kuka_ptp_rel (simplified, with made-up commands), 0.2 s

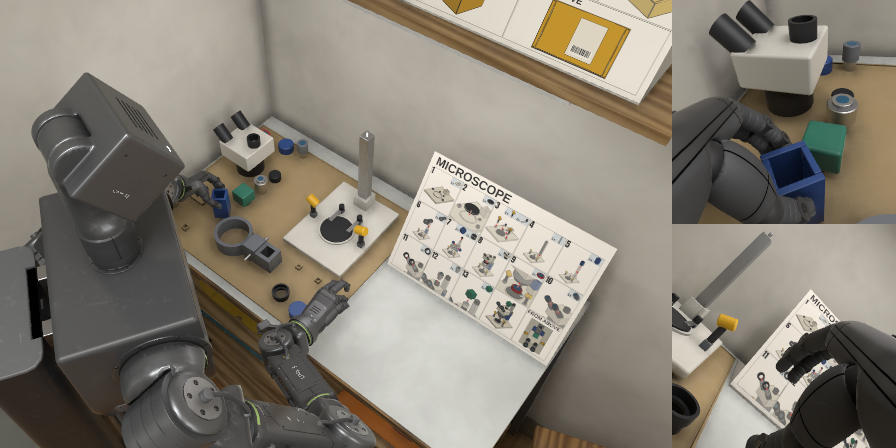R joints 41 7 -113 85 -49 -65 109, 397 142 88, 58 32 -75, 62 42 66, 55, tips 13 6 104, 20 73 105, 5 73 106, -8 34 55, -18 32 50. L joints -40 12 43 101 44 -29 34, 234 534 66, 51 -20 -84, -36 -93 0, 32, tips 13 -16 104, 20 -61 106, 5 -61 105, -8 -34 52, -17 -33 46. Torso joints 856. Base. Camera 149 -554 1278, 21 59 -78, 94 -34 0

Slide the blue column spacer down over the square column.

R: GRIP(54.6)
L: PTP_REL {A1 -0.72, A2 -0.26, A3 1.54, A4 3.28, A5 -0.77, A6 -2.76, A7 1.63}
L: GRIP(17.7)
L: SET_little({little_x -0.6, little_y 0.1, little_z -1.5})
